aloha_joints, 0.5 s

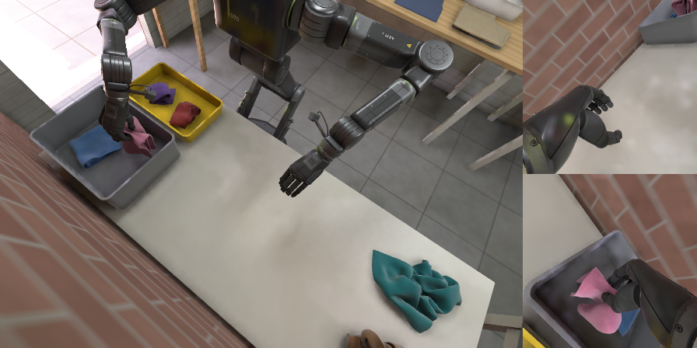R joints 71 27 -72 88 50 -79 39, 553 -102 161, -12 -14 -98, 95 26 -15, 5, tips 17 38 124, 20 58 125, 4 58 124, -13 53 122, -27 55 109. L joints 94 105 -110 121 80 -27 1, 365 421 172, 19 -6 -98, -94 29 -20, 50, tips 15 -15 124, 21 -79 125, 4 -80 126, -13 -79 121, -27 -82 109. Torso joints 350. Base. Camera 706 493 892, -38 -20 -90, -60 80 7
[1.642, 1.825, -1.927, 2.106, 1.394, -0.479, 0.013, 0.52, 0.015, -0.015, 0.124, 0.021, -0.079, 0.125, 0.004, -0.080, 0.126, -0.013, -0.079, 0.121, -0.027, -0.082, 0.109, 1.241, 0.479, -1.262, 1.528, 0.871, -1.380, 0.687, 0.06, 0.017, 0.038, 0.124, 0.020, 0.058, 0.125, 0.004, 0.058, 0.124, -0.013, 0.053, 0.122, -0.027, 0.055, 0.109, 0.350, 0.000, 0.000, 0.000]

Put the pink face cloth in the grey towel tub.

[1.642, 1.825, -1.927, 2.106, 1.393, -0.479, 0.014, 0.52, 0.015, -0.015, 0.124, 0.021, -0.079, 0.125, 0.004, -0.080, 0.126, -0.013, -0.079, 0.122, -0.027, -0.081, 0.109, 1.239, 0.464, -1.317, 1.531, 0.870, -1.380, 0.547, 0.00, 0.019, 0.069, 0.108, 0.020, 0.040, 0.117, 0.005, 0.050, 0.121, -0.013, 0.052, 0.122, -0.027, 0.054, 0.109, 0.350, 0.000, 0.000, 0.000]
